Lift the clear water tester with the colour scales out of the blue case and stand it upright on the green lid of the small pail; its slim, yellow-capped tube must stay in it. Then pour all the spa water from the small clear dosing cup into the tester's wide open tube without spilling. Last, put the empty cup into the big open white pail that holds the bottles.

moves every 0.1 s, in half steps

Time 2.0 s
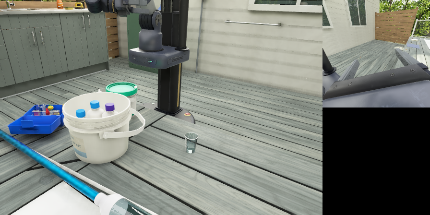C525 R484507519600507495498471404110e460445572

R500500502500500500460
R496504500496498506460
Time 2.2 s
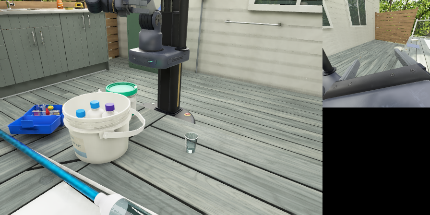C525 R484507519600507496498471404101e460445572

R490510499489496515460
R476524495481492527460
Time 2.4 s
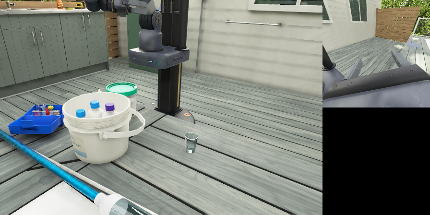C525 R482509519599514497502466406083e460445572

R458542492474488537460
R439560487468482544465
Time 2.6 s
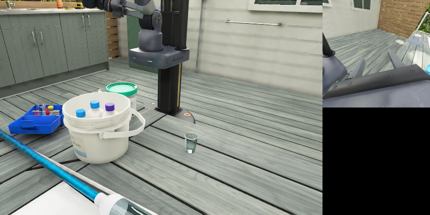C525 R477515518596529500513457411065e459445572

R421574482463474550500
R411582479461464552500
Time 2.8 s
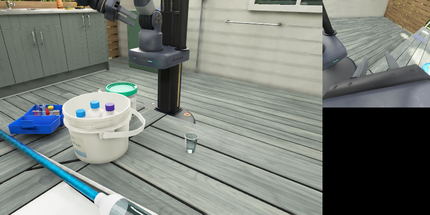C525 R468523515588547504531449420047e457447569

R405586477461458552500
R399586475461450550500
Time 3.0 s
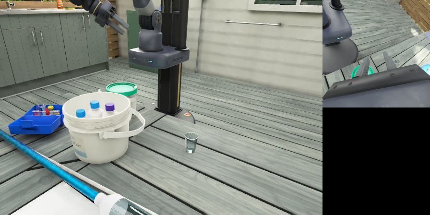C525 R457533513576564510553446435043e455450565

R397584475463446548500
R396584473466440546500
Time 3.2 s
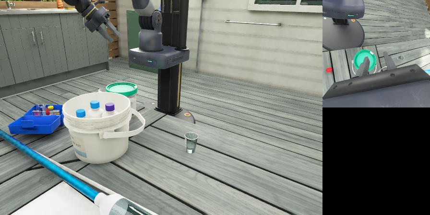C525 R446542510561578515574450456043e452453561

R394582474468436544500
R394580474472432542500
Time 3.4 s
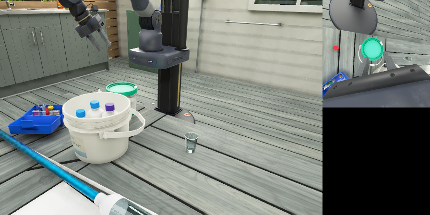C525 R434551506544588519589459481043e450457557

R396578473476428539500
R396576471480424537500
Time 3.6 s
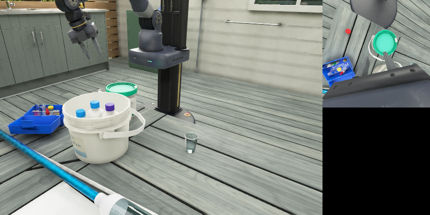C525 R423559503526594521595472510043e449461553

R394574472484420537500
R394574472488418537500
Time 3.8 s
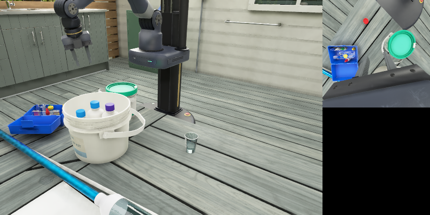C525 R414565501511597521593482532043e447465549

R394572470492414534500
R396570469496412534500
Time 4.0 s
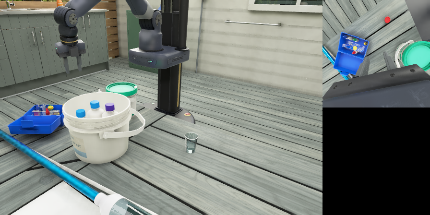C525 R399575496488598517574497567043e445470545

R398570467500412534500
R406568469506414532500
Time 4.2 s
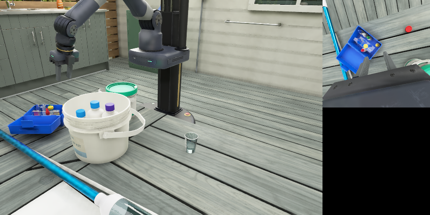C525 R388583493471595512549504587043e443475543

R412564471508418530500
R427556476509428526500
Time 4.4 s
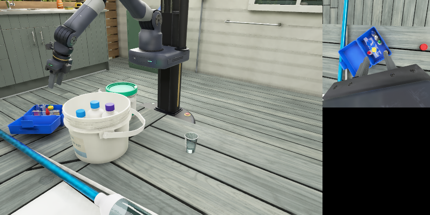C525 R378590490459591505521504598043e440481540

R445546481509442522500
R461540486507460516500
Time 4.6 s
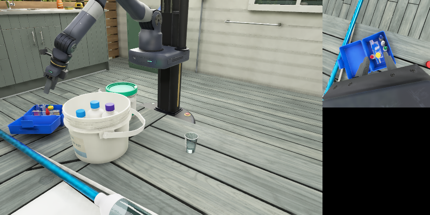C525 R373594487452588499501501600043e438485539

R476532493503476510500
R488520499
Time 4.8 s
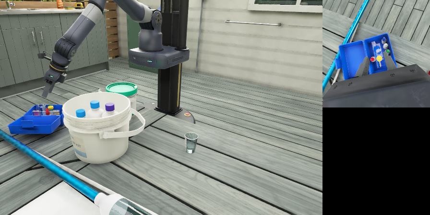C525 R371598487450586497494500600043e436488538

R496506500500496502500
hold
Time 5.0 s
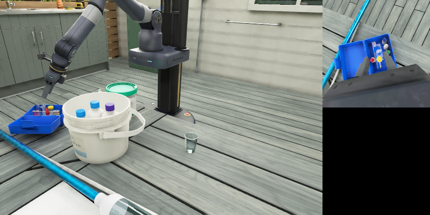C525 R370598487449586497493500600043e436489538

hold
R500500502
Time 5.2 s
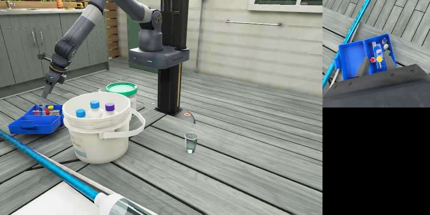C525 R370598487449586497493500600043e436489538

hold
hold
